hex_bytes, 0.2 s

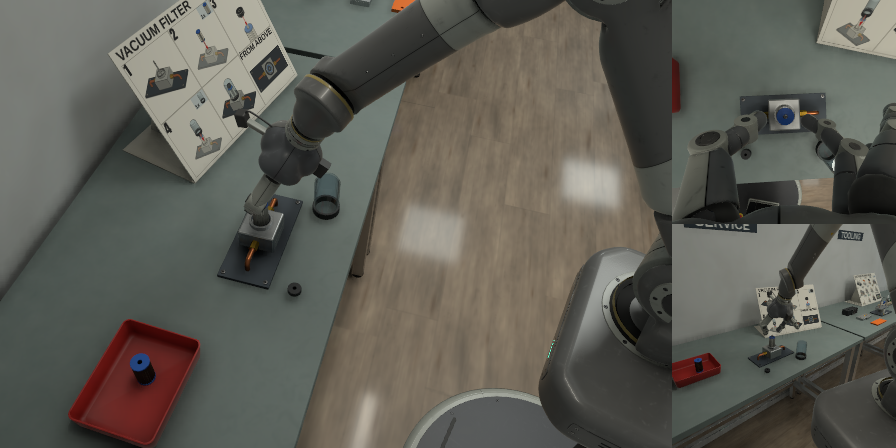R -90 787 700, -40 90 15, 34 0 94, 47, tips 0 -36 176, 30 124 157, 0 34 178, -30 124 158. Camera 936, 4 78 62, 100 -5 0

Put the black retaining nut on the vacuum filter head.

7137287CB7FD70D803B10800800800800800800800800800800800800
